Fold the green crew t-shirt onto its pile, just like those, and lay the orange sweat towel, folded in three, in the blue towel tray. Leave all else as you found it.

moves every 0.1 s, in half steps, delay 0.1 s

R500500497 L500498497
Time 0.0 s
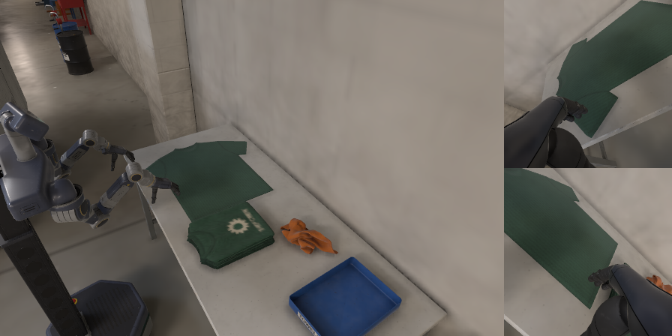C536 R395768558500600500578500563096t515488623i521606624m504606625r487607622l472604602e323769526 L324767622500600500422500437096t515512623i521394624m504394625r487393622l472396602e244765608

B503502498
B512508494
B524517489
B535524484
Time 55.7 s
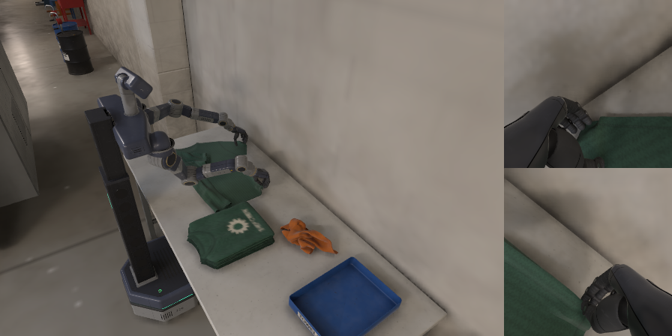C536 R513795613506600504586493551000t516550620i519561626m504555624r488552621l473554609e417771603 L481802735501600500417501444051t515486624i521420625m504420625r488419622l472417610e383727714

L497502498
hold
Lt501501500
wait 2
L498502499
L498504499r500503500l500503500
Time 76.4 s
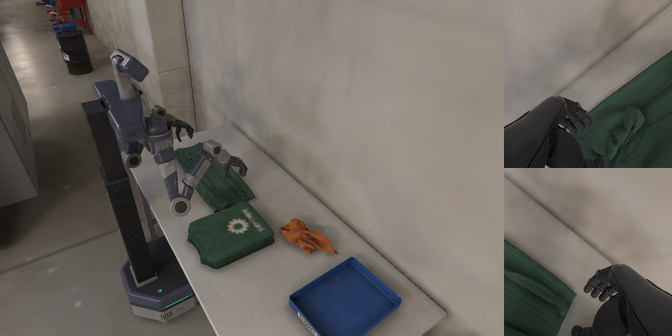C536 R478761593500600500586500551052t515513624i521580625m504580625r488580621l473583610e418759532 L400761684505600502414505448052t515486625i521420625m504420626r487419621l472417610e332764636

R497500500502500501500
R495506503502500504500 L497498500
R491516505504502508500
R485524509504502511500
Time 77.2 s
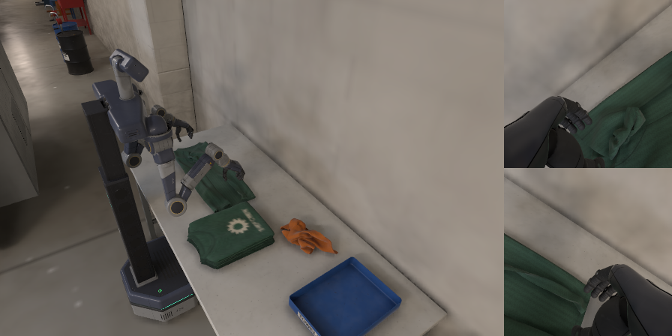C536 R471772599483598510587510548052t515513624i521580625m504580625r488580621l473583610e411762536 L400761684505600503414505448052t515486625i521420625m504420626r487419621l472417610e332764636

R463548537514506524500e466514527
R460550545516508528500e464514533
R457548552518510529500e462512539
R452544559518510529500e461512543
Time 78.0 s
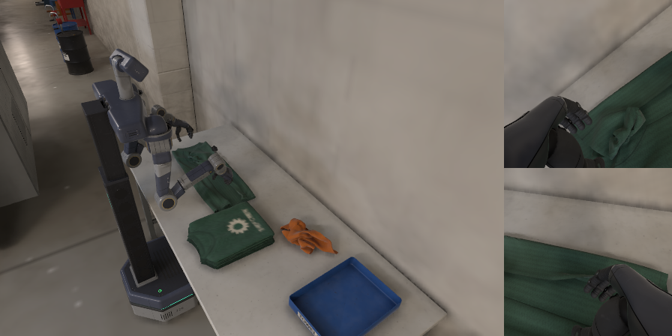C536 R453789623448578536583536542052t515513624i521580625m504580625r488580621l473583610e396767554 L400761684505600503414505448052t515486625i521420625m504420626r487419621l472417610e332764636

R471506569510512526500e489502560
R480498568509512525500e497498559
R490490568506514522500e506496558
R498482567504512518500e514494560
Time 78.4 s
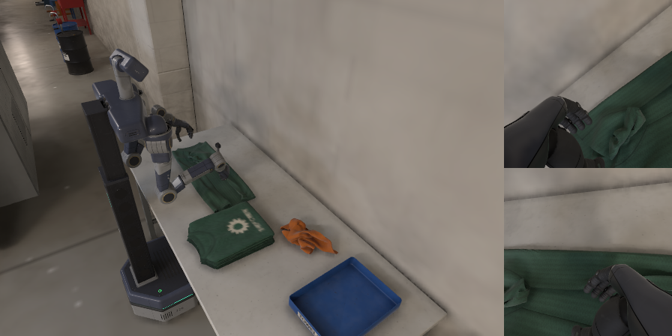C536 R448788639439564545579549537052t515513624i521580625m504580625r488580621l473583610e395767567 L400761684505600503414505448052t515486625i521420625m504420626r487419621l472417610e332764636

R512474565503512515500e524494560
R525466563503512512500e534490557
R537460557502512507500e543488552
R547452547502510501500e552486543
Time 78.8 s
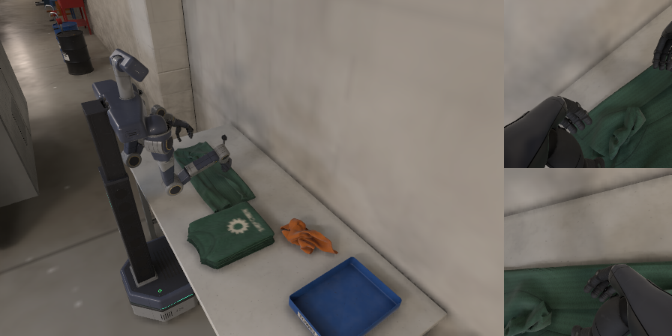C536 R453781654437558552577556531052t515513624i521580625m504580625r488580621l473583610e402764580 L400761684505600503414505448052t515486625i521420625m504420626r487419621l472417610e332764635

R553446536501508496500e560484534
R554440522502502491500e562484521
R551438509504496485500e565484508
R544438499505488481500e565486495
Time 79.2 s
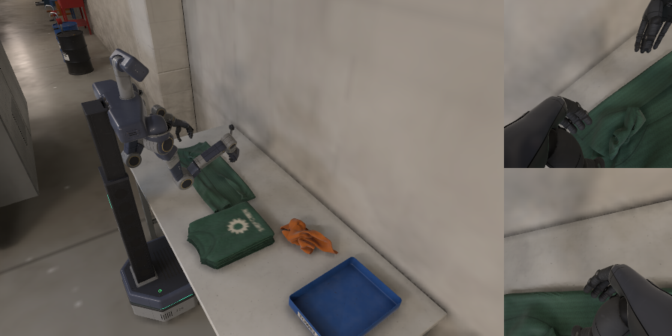C536 R465769660441561554581551530052t515513624i521580625m504580625r488580621l473583610e416761585 L400761684505600502414505448052t515486625i521420625m504420626r487419621l472417610e332764635

R531440489504478475500e562488482
R517446485504472472500e557488473
R504454485504468472500e552488467
R495464486503466474500e547488466
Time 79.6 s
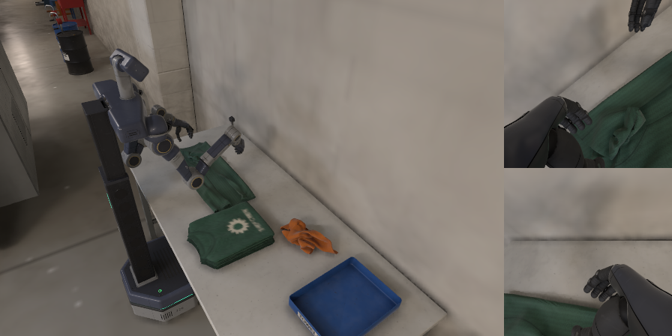C536 R470758657445571544581534548052t515513624i521580625m504580625r488580621l473583610e428758580 L400761684505600503414505448052t515486625i521420625m504420626r487419621l472417610e332764635

R490474490498468476500e547488466
R489482491496470476500e546484465
R492488491494472475500e544482463
R495494491493474477500e544478463
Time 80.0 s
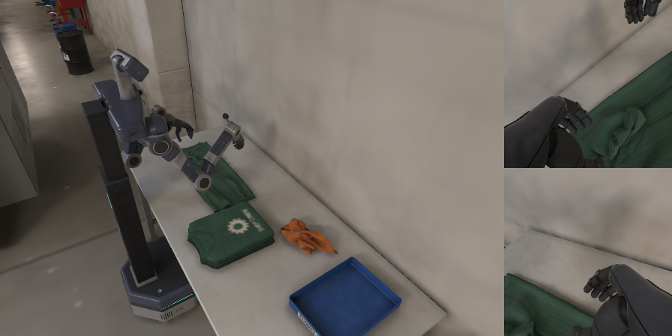C536 R469754654452583528572520567052t515513624i521580625m504580625r488580621l473583610e438755572 L400761684505600502414505448052t515486625i521420625m504420626r487419621l472417610e332764635

R499500489492478478500e545476462
R505506487490480480500e544472460
R511510483489484481500e542468459
R513514477486488482500e539466457
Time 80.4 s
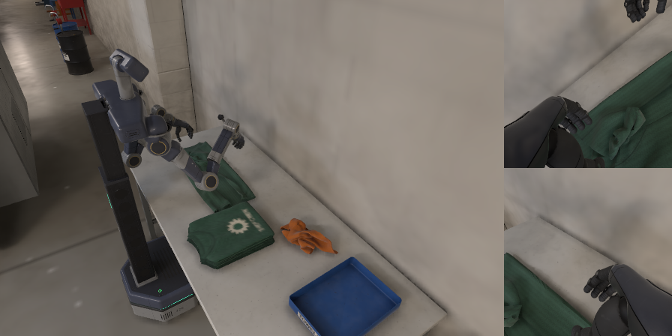C536 R471756651461590516565515574052t515513624i521580625m504580625r488580621l473583610e448749563 L400761684505600503414505448052t515486625i521420625m504420626r487419621l472417610e332764635

R514520473485488483500e536466457
R516524467485490486500e532466456
R517528462484492488500e529466454
R516532460484494488500e525466456
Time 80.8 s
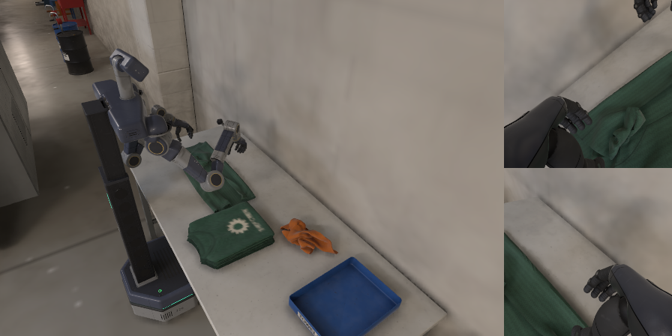C536 R475763642472596501561517578052t515513624i521580625m504580625r488580621l473583610e455742553 L400761684505600503414505448052t515486625i521420625m504420626r487419621l472417610e332764635

R515534455485496490500e519468456
R514532453483496492500e516468460
R513532451484496495500e514468463
R511532453485496496500e512470466
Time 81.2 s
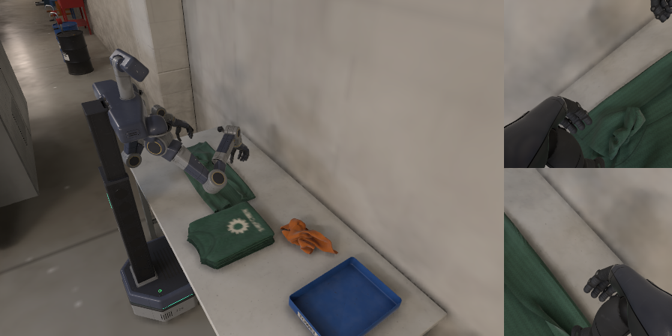C536 R479770632477596488559524577052t515513624i521580625m504580625r488580621l473583610e458735544 L400761684505600503414505448052t515486625i521420625m504420626r487419621l472417610e332764635

R511532453485498496500e507474468
R507528455487500497500e507476472
R505524458488500499500e504478475
R504522462490500500500e503482480
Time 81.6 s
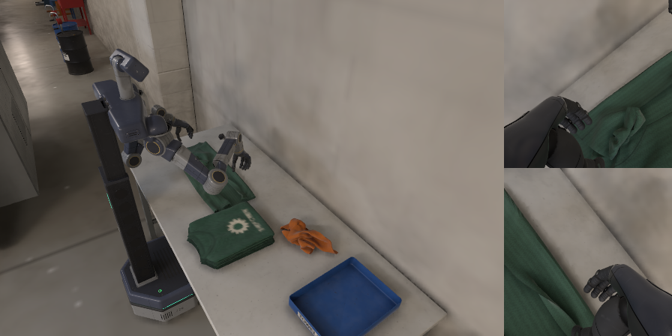C536 R481776623478596480559529575052t515513624i521580625m504580625r488580621l473583610e460729537 L400761684505600503414505448052t515486625i521420625m504420626r487419621l472417610e332764635

R503518467490500500500e502484484
R501514473493500499500e501488488
R500510480494500501500e502490491
R500506487e502494494
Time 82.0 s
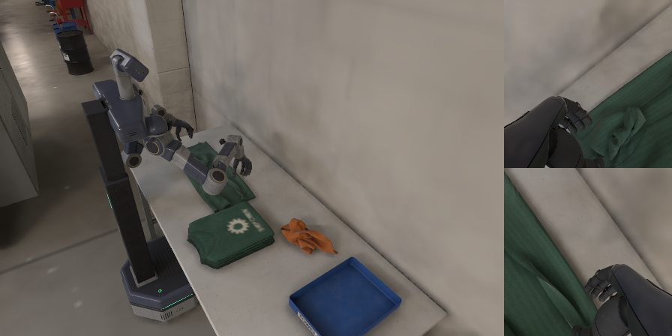C536 R482780616478594474559534573052t515513624i521580625m504580625r488580621l473583610e460727534 L400761684505600503414505448052t515486625i521420625m504420626r487419621l472417610e332764635

R501502493498500499500
hold
hold
R497498500
L501498498
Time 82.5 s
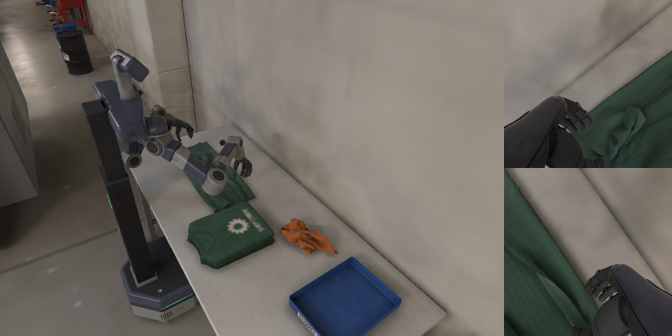C536 R482780616478594474560534573052t515513624i521580625m504580625r488580621l473583610e460726533 L400761684505600503414505448052t515486625i521420625m504420626r487419621l472417610e332765636

L510496497498500496500
L522492494496502492500
L536488490493502489500
L548482484488502486500
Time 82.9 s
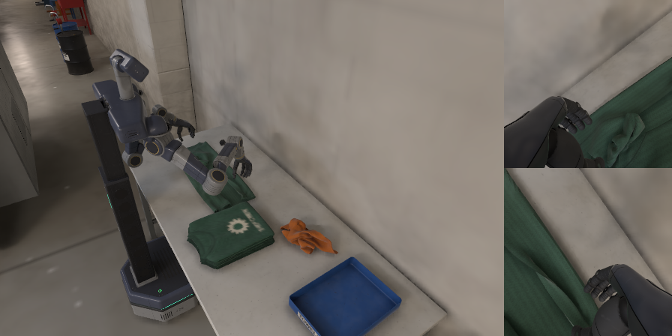C536 R482780616478594474560534573052t515513624i521580625m504580625r488580621l473583610e460726533 L407759682511599498414509449052t515486625i521420625m504420626r487419621l472417610e334766639

L559476480486504482500
L565472475485504480500
L569470470484506482500
L568468465481508485500e538500565
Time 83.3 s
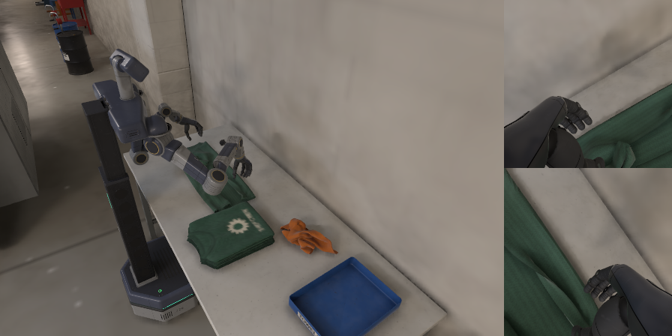C536 R482780616478594474560534573052t515513624i521580625m504580625r488580621l473583610e460726533 L423753675524596486414514451052t515486625i521420625m504420626r487419621l472417610e341767650

L565470462481508488500e535494578
L560478463481506492500e533490584
L552484459480506500500e534484590
L542494462482504506500e531474593
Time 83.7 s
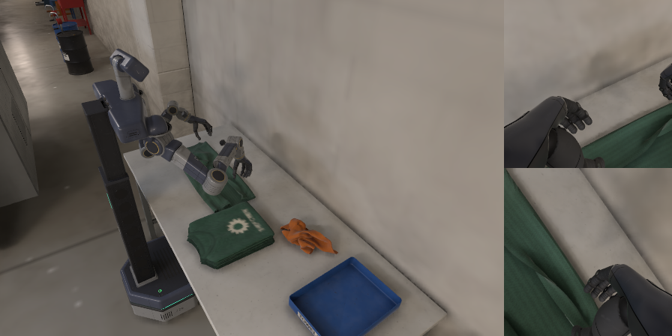C536 R482780616478594474560534573052t515513624i521580625m504580625r488580621l473583610e460726533 L436748666525593471412509454052t515486625i521420625m504420626r487419621l472417610e349765668

L533508467484500510500e523466594
L523524477486496517500e517460595
L510536490489492524500e514452595
L499546504492486527500e508444590
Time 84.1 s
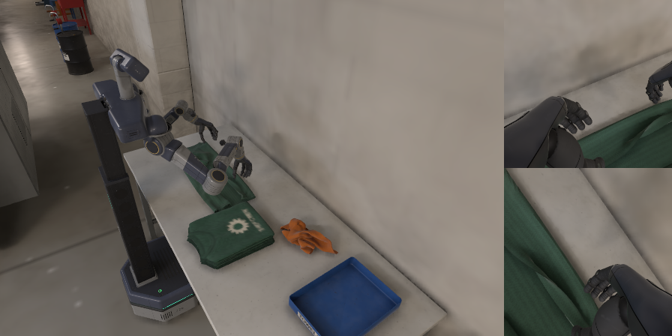C536 R482780616478594474560534573052t515513624i521580625m504580625r488580621l473583610e460726533 L440753662514592464413494451052t515486625i521420625m504420626r487419621l472417610e354756689

L488554519497480530500e503438584
L480558532498474532500e501434577
L473558545501472531500e496434570
L467556555504470531500e493434561
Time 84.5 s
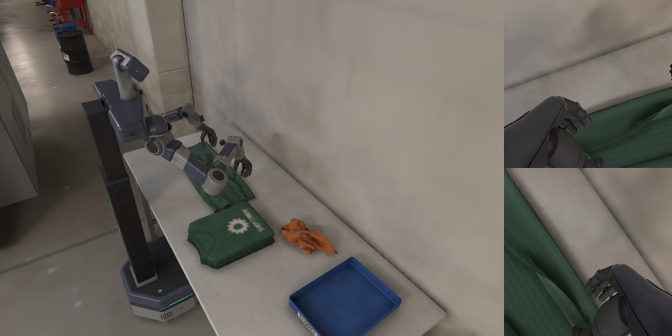C536 R482780616478594474559534573052t515513624i521580625m504580625r488580621l473583610e460726533 L436766669499593463427474437052t515486625i521420625m504420626r487419621l472417610e353742706

L463550560506468528500e493436551
L462544559507470523500e492442542
L461536556510472520500e491450534
L465526551509476517500e493458525
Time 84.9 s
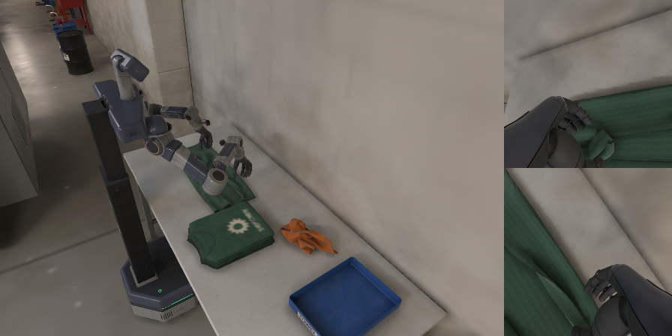C536 R482780616478594474560534573052t515513624i521580625m504580625r488580621l473583610e460726533 L426777683489594467452466419052t515486625i521420625m504420626r487419621l472417610e351730716

L472518539506480512500e495466519
L479512527504486508500e497476513
L488506516503492505500e501488506
Le503494502
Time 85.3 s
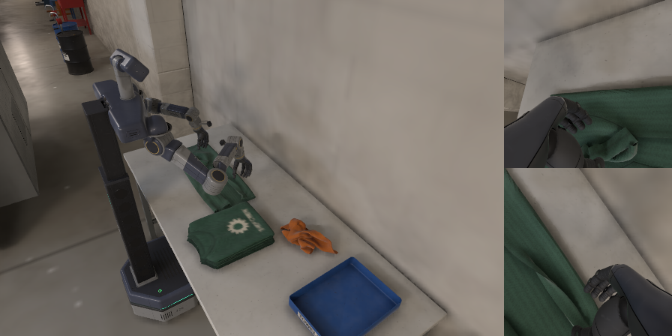C536 R482780616478594474560534573052t515513624i521580625m504580625r488580621l473583610e460726533 L423780689486594468462466414052t515486625i521420625m504420626r487419621l472417610e349724719

hold
hold
hold
R498506499 L498506499
R498514499 L498512499
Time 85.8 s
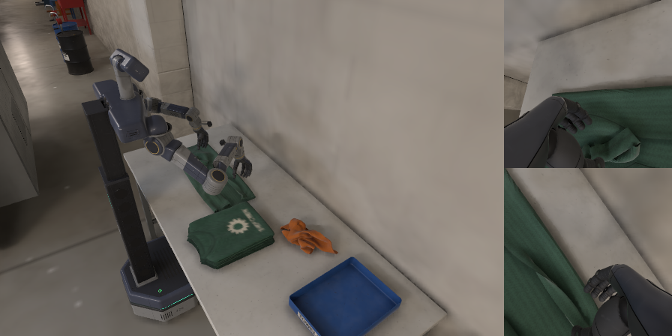C536 R482780616478594474560534573052t515513624i521580625m504580625r488580621l473583610e460726533 L423780689486594469462466414052t515486625i521420625m504420626r487419621l472417610e350724719

R500522500 L499520502
R499528502 L499524502
R499532502 L500528500
R499534502 L502530501
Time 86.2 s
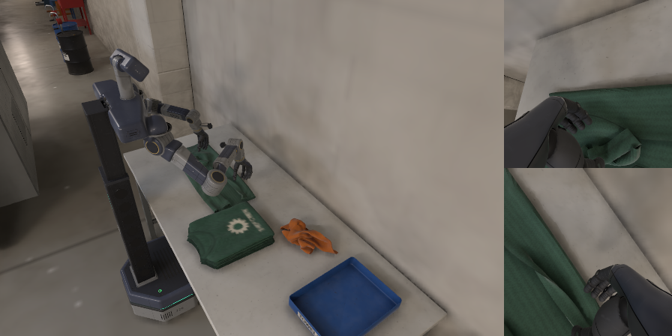C536 R482786616478594474559534573052t515513624i521580625m504580625r488580621l473583610e458729534 L423785689486594469462466414052t515486625i521420625m504420626r487419621l472417610e349727717

R499536502 L502532501
R499536502 L500532500
R500532500 L499528502e502506497
R500528500 L499524502
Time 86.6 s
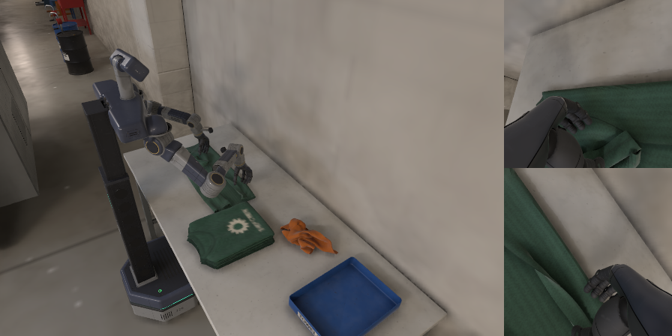C536 R482794616478594474559534573052t515513624i521580625m504580625r488580621l473583610e457733535 L423792689486594469462466414052t515486625i521420625m504420626r487419621l472417610e349729716

R498522499 L500520500
R497516500e502498504 L500514500
R498508499e503496505 L500506500
R498502499
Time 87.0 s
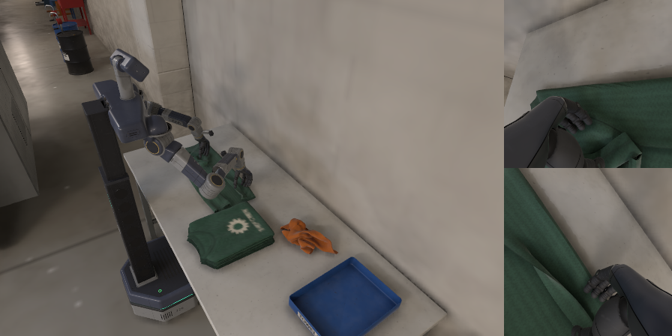C536 R482798617478594473559534573052t515513624i521580625m504580625r488580621l473583610e456733535 L424796690486594469462466414051t515486625i521420625m504420626r487419621l472417610e349730716

hold
hold
B499499500
B492494500
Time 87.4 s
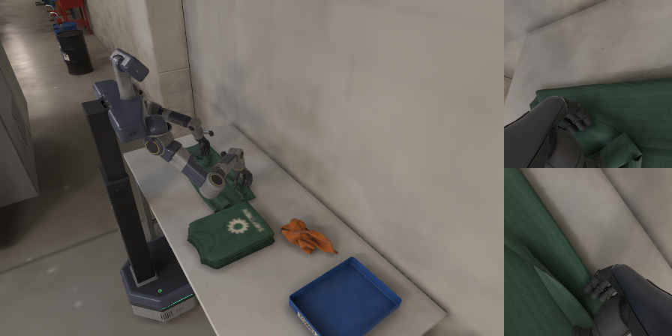C536 R482798616478594474560534573052t515513624i521580625m504580625r488580621l473583610e456734535 L424796690486594469462466414051t515486625i521420625m504420626r487419621l472417610e349730715

B481485500
L495496493 B471478500
B469477500
B475481499
